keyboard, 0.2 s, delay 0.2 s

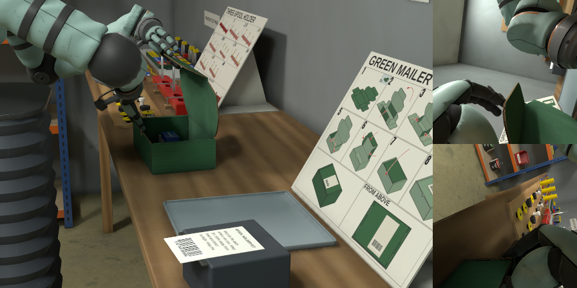R -175 401 1471, 39 91 16, -34 -2 94, 4, tips 12 30 104, 17 46 105, 5 47 104. L -97 238 1471, 61 64 -47, 2 58 81, 69, tips 6 2 104, 20 -79 106, 4 -80 106. Base. Camera 446, 0 29 96, 100 0 0

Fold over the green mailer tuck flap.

R> x4 L> a19 r19 w17 k1 x1 index -1 -1 0
